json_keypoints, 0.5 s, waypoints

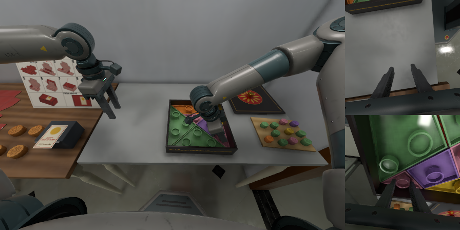R 433 -209 820, 2 -54 -84, 100 3 1, 40. L 450 276 931, 0 0 -100, -100 -3 0, 49. Base. Camera 133 7 1289, 66 5 -75, 7 -100 0
{"right": {"points": [429.8, -144.6, 921.8, 402.4, -209.9, 820.3, 462.6, -207.8, 820.6]}, "left": {"points": [450.6, 276.0, 1050.7, 415.9, 274.8, 930.8, 484.9, 277.1, 930.6]}, "base": [0.0, 0.0, 0.000]}

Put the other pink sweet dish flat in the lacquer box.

{"right": {"points": [429.7, -144.6, 935.4, 394.6, -208.3, 832.8, 469.8, -206.4, 833.5]}, "left": {"points": [450.8, 276.0, 1050.7, 416.0, 274.7, 930.7, 485.1, 277.0, 930.6]}, "base": [0.0, 0.1, 0.000]}
